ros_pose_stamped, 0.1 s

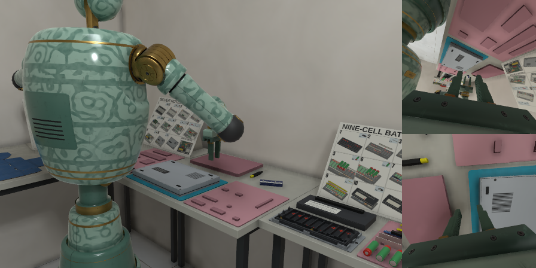R 418 -283 94, -1 0 -100, -99 17 1, 36. L 374 171 216, 1 -71 -70, 100 0 1, 30. Base. Camera -850 -823 506, 88 42 -22, 43 -90 1
right_pose: {position: {x: 0.4181, y: -0.2829, z: 0.0935}, orientation: {x: 0.643, y: -0.765, z: -0.004, w: 0.004}}
right_gripper: {position: 0.0364}
left_pose: {position: {x: 0.3736, y: 0.1708, z: 0.2158}, orientation: {x: 0.653, y: 0.653, z: -0.270, w: 0.274}}
left_gripper: {position: 0.0300}
base: {forward: 0.0000, left: 0.0000, turn_left: 0.000}

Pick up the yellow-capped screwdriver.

right_pose: {position: {x: 0.4340, y: -0.3109, z: 0.0941}, orientation: {x: 0.520, y: -0.854, z: -0.001, w: 0.004}}
left_pose: {position: {x: 0.3736, y: 0.1706, z: 0.2158}, orientation: {x: 0.653, y: 0.652, z: -0.269, w: 0.275}}
base: {forward: 0.0000, left: 0.0000, turn_left: 0.001}
